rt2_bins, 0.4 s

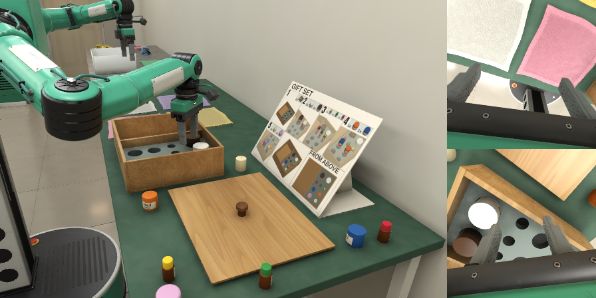R 523 -369 152, 1 0 -100, -71 -71 -1, 59. L 448 330 280, 0 0 -100, 17 -99 0, 110. Base. Camera 273 -1268 544, 34 84 -42, 93 -37 1

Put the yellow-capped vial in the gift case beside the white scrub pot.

0 100 60 128 128 130 128 125 128 128 128 128 128 128 0 128 128 128
